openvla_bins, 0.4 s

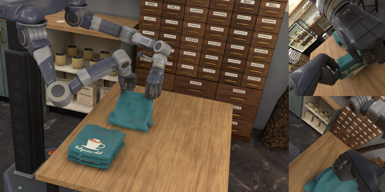R -102 -26 1651, -9 89 46, 26 -42 87, 0, tips 15 44 121, 22 59 125, 4 59 123, -13 56 122, -27 58 109. L 25 -2 1625, -10 90 43, 25 -40 88, 2, tips 16 -42 123, 22 -59 125, 4 -58 125, -12 -53 121, -28 -55 109. Base. Camera 1642, 9 -89 -44

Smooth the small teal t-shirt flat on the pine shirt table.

132 126 146 128 128 128 0 128 128 128 128 128 128 128 128 128 128 128 128 128 128 128 132 125 146 128 128 128 0 128 128 128 128 128 128 128 128 128 128 128 128 128 128 128 128 128 128
